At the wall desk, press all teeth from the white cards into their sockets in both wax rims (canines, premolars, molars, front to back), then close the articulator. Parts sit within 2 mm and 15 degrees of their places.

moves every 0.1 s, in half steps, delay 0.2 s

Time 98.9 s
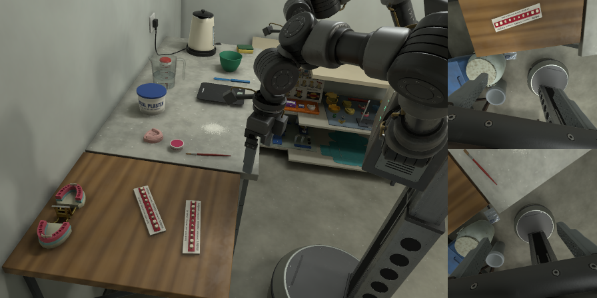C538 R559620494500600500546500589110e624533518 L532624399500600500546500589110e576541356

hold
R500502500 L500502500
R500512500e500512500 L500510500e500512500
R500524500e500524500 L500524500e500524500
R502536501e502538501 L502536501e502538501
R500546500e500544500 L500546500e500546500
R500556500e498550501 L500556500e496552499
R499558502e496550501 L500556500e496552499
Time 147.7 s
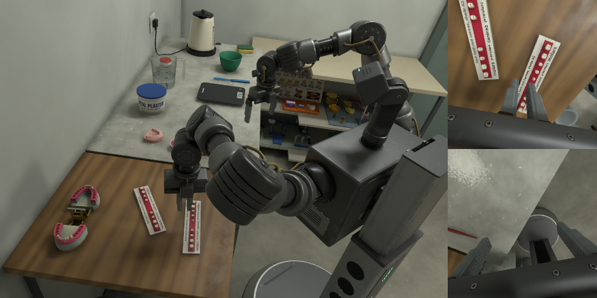C538 R551668514500600500582500557110e620581506 L494681404499600501600501509014e519600346

hold
hold
hold
L500520502
L500538502e481506508
L500544502500502498500e502470526
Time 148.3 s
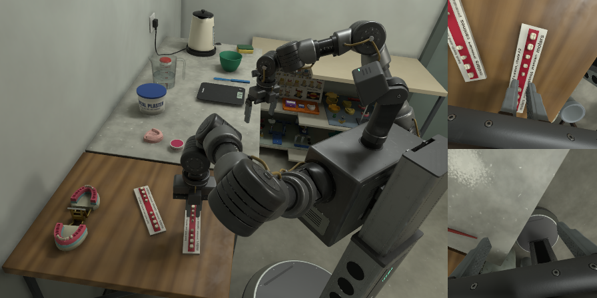C538 R551668514500600500582500557110e620581506 L496683403500600500600500503014e518602345

L500534500e529428549
L502520500e537424556
L502510502e528442545
Le516470525
hold
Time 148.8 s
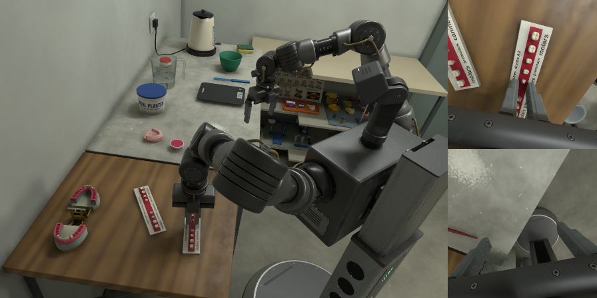C538 R551668514500600500582500557110e620581506 L496691404500600500600500503014e521590355

hold
L500500500500500500495
hold
L500500502500500500495
L500500500500500500497
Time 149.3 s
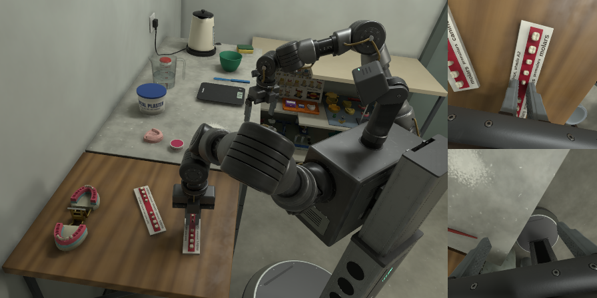C538 R551668514500600500582500557110e620581506 L496691404500600500600500503009e522589356

hold
L500500500500500502497
hold
hold
L502500500500500500504
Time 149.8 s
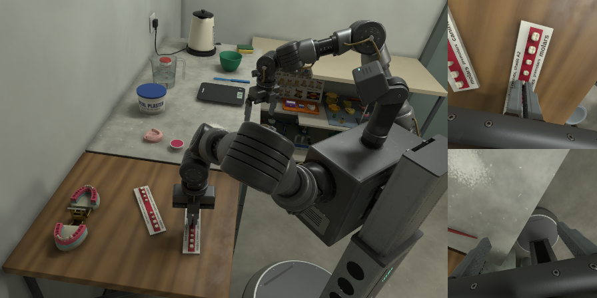C538 R551668514500600500582500557110e620581506 L496691404500600500600500503004e522589356

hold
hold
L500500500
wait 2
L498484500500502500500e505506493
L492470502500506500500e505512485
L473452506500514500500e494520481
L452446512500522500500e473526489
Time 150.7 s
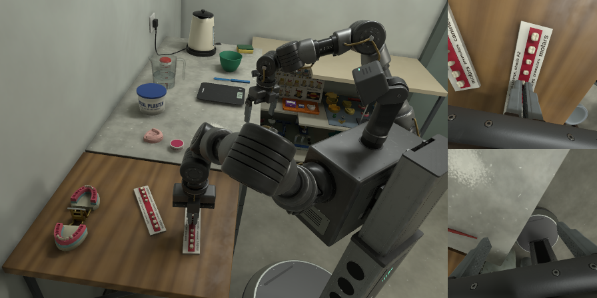C538 R551668514500600500582500557110e620581506 L495688404500600500600500500005e523590354

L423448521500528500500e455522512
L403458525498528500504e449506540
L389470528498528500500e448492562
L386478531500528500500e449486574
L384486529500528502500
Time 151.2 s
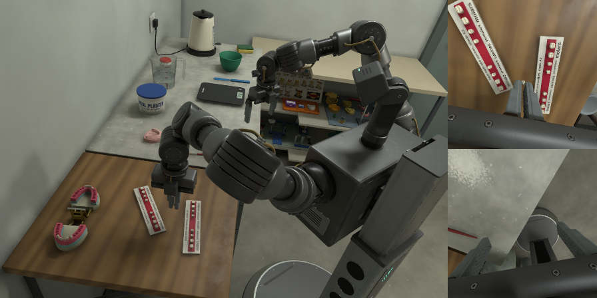C538 R551668514500600500582500557110e620581506 L474677409501600500598499478005e514592359

L381492528500528502500
L379498528500528502500
L380500530500528502500
L382502530498528502500
L382502532498528502500
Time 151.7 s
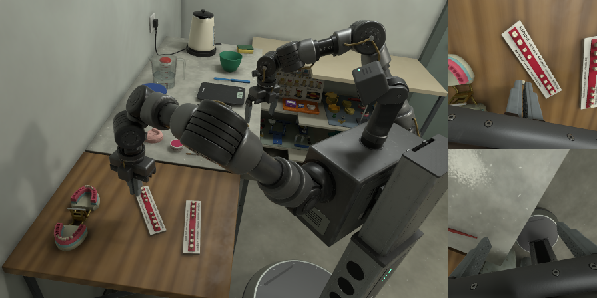C538 R551668514500600500582500557110e620581506 L446676416501600500590499456005e501591380

L380502532500528502500
L382504530500528502500
L395506525500528502500
L412504521500528502500
L435502514500524502500
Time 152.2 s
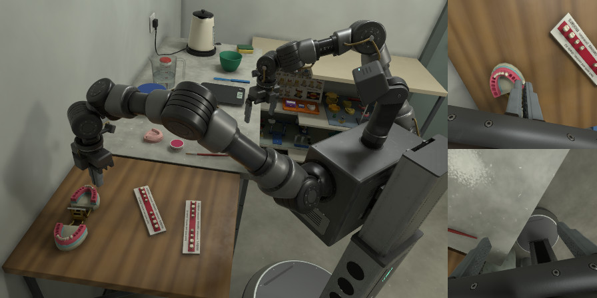C538 R551668514500600500582500557110e620581506 L420677423501600500578499437005e488600407

L457500509500520502500
L478500505500512502500
L490498502500506502500
hold
hold
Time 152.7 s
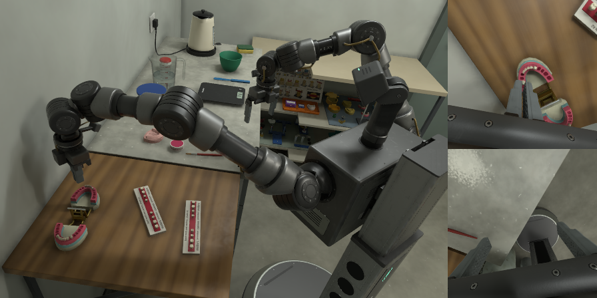C538 R551668514500600500582500557110e620581506 L412677424500600500570500428005e484608416

hold
L500518500
L500536502
L500542500
L500532500
L502520500
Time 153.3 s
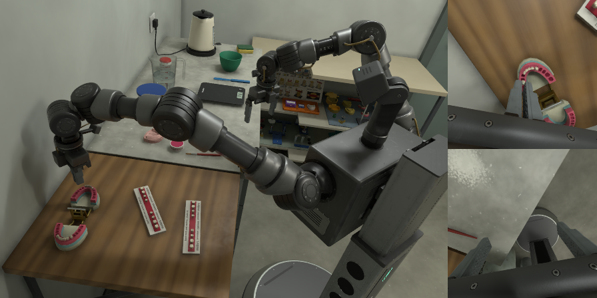C538 R551668514500600500582500557110e620581506 L412681425500600500569500428005e482609415

L502514500
L502512500
L500512500
hold
hold
